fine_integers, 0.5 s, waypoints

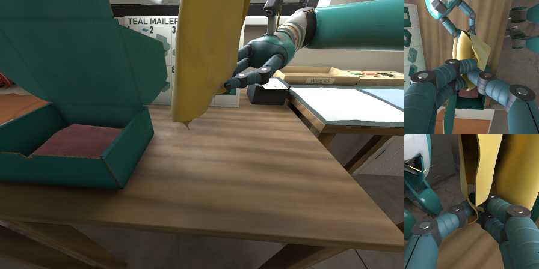R 415 -114 166, -46 84 -28, 88 48 0, 0, tips 0 -5 146, 12 5 147, -12 2 147. L 414 -102 405, 0 1 -100, -97 25 0, 0, tips 0 3 142, 12 -2 143, -12 -8 145. Base. Head -12 38. Camera 190 -18 241, 77 -16 -61, -21 -98 0
41481,-11359,16605,-9789,-16564,-7294,0,0,-470,14564,1151,462,14710,-1151,194,14721,41427,-10174,40543,-19211,24765,124,0,0,325,14191,1152,-182,14348,-1152,-750,14549,0,0,0,-2101,6617

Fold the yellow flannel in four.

42901,-16076,18197,-11908,-17393,-7333,0,0,1803,13162,1152,-1364,13765,-1152,-1695,13689,41944,-9947,40492,-21873,22469,146,0,0,-968,13478,1152,801,13846,-1152,753,13825,-1,-3,-1,-2106,6607
